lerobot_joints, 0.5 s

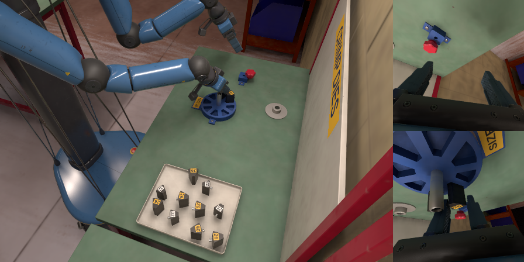R joints -45 32 56 22 -56 -37, 495 302 65, 15 60 -79, -97 25 0, 34. L joints 37 3 115 0 -86 0, 457 500 145, 42 32 -85, -60 80 0, 94. Torso joints 622. Camera 788 -462 800, -30 56 -78, 88 47 0
{"right_j1.pos": -45.3, "right_j2.pos": 32.2, "right_j3.pos": 55.8, "right_j4.pos": 21.9, "right_j5.pos": -56.0, "right_j6.pos": -37.3, "right_grip.pos": 36, "left_j1.pos": 37.0, "left_j2.pos": 3.2, "left_j3.pos": 115.2, "left_j4.pos": -0.1, "left_j5.pos": -86.4, "left_j6.pos": 0.1, "left_grip.pos": 100, "t1.pos": 622.4}

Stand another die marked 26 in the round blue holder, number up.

{"right_j1.pos": -40.2, "right_j2.pos": 24.8, "right_j3.pos": 80.4, "right_j4.pos": 20.9, "right_j5.pos": -73.2, "right_j6.pos": -34.2, "right_grip.pos": 45, "left_j1.pos": 36.9, "left_j2.pos": 3.2, "left_j3.pos": 115.2, "left_j4.pos": -0.2, "left_j5.pos": -86.4, "left_j6.pos": 0.1, "left_grip.pos": 100, "t1.pos": 622.4}
